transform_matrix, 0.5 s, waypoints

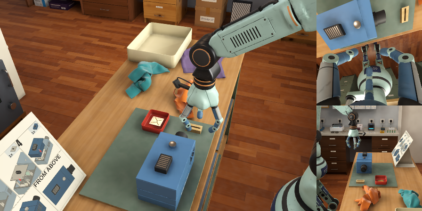R 338 -22 1044, 0 0 -100, -64 -77 0, 60, tips 0 -38 146, 33 18 146, -33 19 146. Base. Camera 136 634 1679, 36 -68 -64, -89 -45 -2
matrix: 0.771 -0.637 0.004 0.338 -0.637 -0.771 0.003 -0.022 0.001 -0.005 -1.000 1.044; gripper: 0.060; thumb: 0.000 -0.038 0.146; index: 0.033 0.018 0.146; middle: -0.033 0.019 0.146
base: 0.000 0.000 0.000

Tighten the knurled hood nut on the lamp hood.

matrix: 0.771 -0.637 -0.006 0.309 -0.637 -0.771 0.000 -0.033 -0.005 0.004 -1.000 1.057; index: 0.034 0.018 0.146
